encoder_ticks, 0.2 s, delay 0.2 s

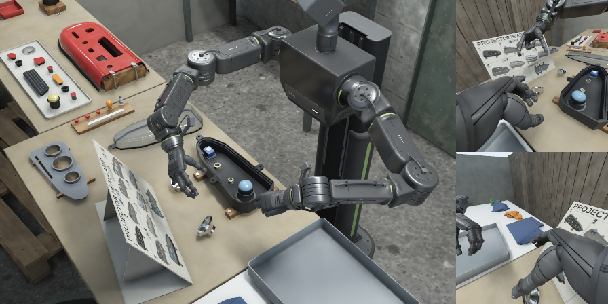R joints 94 8 -93 49 137 -53 1, 613 106 222, -43 52 -73, 77 64 0, 81, tips 12 -10 103, 20 88 104, 5 88 106, -9 34 55, -18 33 50. L joints 56 72 -47 102 114 -65 3, 482 259 182, -27 -47 -84, -87 50 0, 24, tips 13 -21 105, 20 -58 106, 5 -57 105, -8 -34 55, -18 -32 50. Torso joints 698. Base. Camera 1158 1053 1311, -42 -61 -67, -81 58 -3
3117,2138,991,2600,3602,1447,2061,81,12,-10,103,20,88,104,5,88,106,-9,34,55,-18,33,50,2687,2865,1508,3207,3343,1305,2080,24,13,-21,105,20,-58,106,5,-57,105,-8,-34,55,-18,-32,50,698,0,0,2048

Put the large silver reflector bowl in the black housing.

3115,2137,994,2599,3599,1446,2060,81,12,-10,103,20,88,104,5,88,105,-9,34,54,-17,33,50,2684,2864,1510,3207,3342,1305,2080,24,13,-21,105,20,-58,106,5,-57,105,-8,-34,55,-17,-32,50,655,0,0,2048
